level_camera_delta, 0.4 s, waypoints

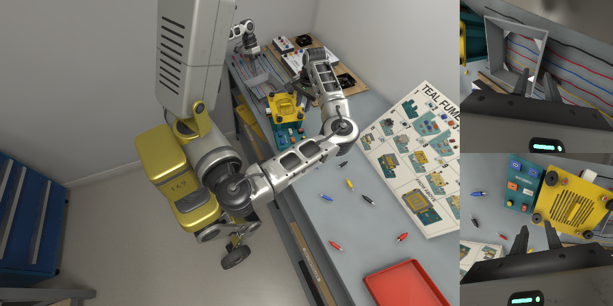R 226 638 625, 0 100 0, -61 0 79, 33. L 64 713 973, 19 90 -39, -38 44 81, 30. Base. Camera 1640, -9 83 55, 99 10 0

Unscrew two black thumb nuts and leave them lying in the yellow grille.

R500532500500500500500 L497466504503528495501 B500500500
